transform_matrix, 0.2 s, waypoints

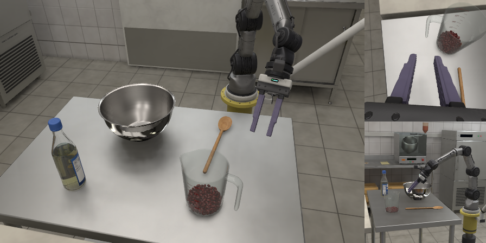R 525 68 196, 62 -17 -76, -24 -97 2, 31. Camera 1190 17 704, -78 -19 -60, -21 98 -3
matrix: 0.743 -0.245 0.623 0.525 -0.176 -0.969 -0.171 0.068 0.646 0.017 -0.763 0.196; gripper: 0.031

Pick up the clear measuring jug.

matrix: 0.641 -0.271 0.718 0.562 -0.177 -0.962 -0.206 0.063 0.747 0.005 -0.665 0.169
